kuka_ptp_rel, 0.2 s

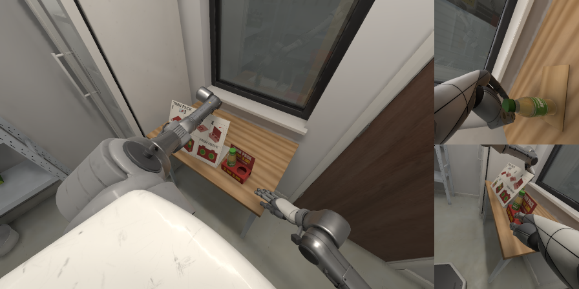R joints 28 31 -65 123 40 -61 23, 392 47 138, -25 12 -96, 45 89 0, 40, tips 30 104 101, 29 155 104, 4 166 110, -19 156 106. L joints 32 42 -2 52 22 -46 -20, 705 722 176, 2 50 -87, -100 4 0, 15, tips 15 -28 134, 17 -71 135, 7 -47 72, -11 -45 63. Torso joints 900. Base. Head 45 48. Camera 112 58 797, 47 47 -74, 71 -71 0

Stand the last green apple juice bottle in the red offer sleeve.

R: PTP_REL {A1 -0.07, A2 0.07, A3 0.00, A4 0.12, A5 -0.07, A6 0.01, A7 0.01}
L: PTP_REL {A1 -0.14, A2 0.83, A3 0.44, A4 2.74, A5 0.17, A6 -2.65, A7 0.35}
L: GRIP(0.3)
L: SET_thumb({thumb_x -0.9, thumb_y -0.5, thumb_z 0.1})
L: SET_middle({middle_x 0.0, middle_y 0.0, middle_z -1.9})
L: SET_ring({ring_x 0.0, ring_y -0.3, ring_z -1.0})
